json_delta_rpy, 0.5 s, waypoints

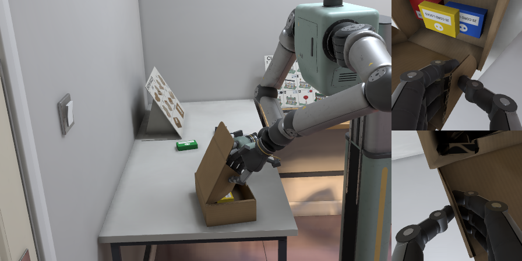R 464 4 939, 94 34 -9, -32 93 18, 0, tips 0 -11 144, 23 1 145, 0 5 145, -23 8 145. L 435 222 958, 57 -39 -72, 7 90 -43, 0, tips 0 9 143, 23 -6 145, 0 -6 145, -23 -6 145. Base. Camera 648 1520 1598, -8 -94 -34, -99 10 -6

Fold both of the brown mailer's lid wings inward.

{"right": {"position": {"x": -6.7, "y": -0.1, "z": -14.1}, "rotation": {"roll": -3.9, "pitch": -7.9, "yaw": 5.8}, "thumb": {"thumb_x": 0.0, "thumb_y": 23.0, "thumb_z": -12.5}, "index": {"index_x": 0.0, "index_y": -12.7, "index_z": -6.0}, "middle": {"middle_x": 0.0, "middle_y": -10.8, "middle_z": -5.3}, "ring": {"ring_x": 0.0, "ring_y": -12.4, "ring_z": -5.1}}, "left": {"position": {"x": -12.3, "y": 0.5, "z": -20.1}, "rotation": {"roll": 3.1, "pitch": -9.4, "yaw": -3.3}, "thumb": {"thumb_x": 0.0, "thumb_y": -21.4, "thumb_z": -11.6}, "index": {"index_x": 0.0, "index_y": 16.0, "index_z": -9.0}, "middle": {"middle_x": 0.0, "middle_y": 12.3, "middle_z": -5.9}, "ring": {"ring_x": 0.0, "ring_y": 10.0, "ring_z": -4.7}}, "base": {"forward": 0.1, "left": -0.1, "turn_left": 0.0}}
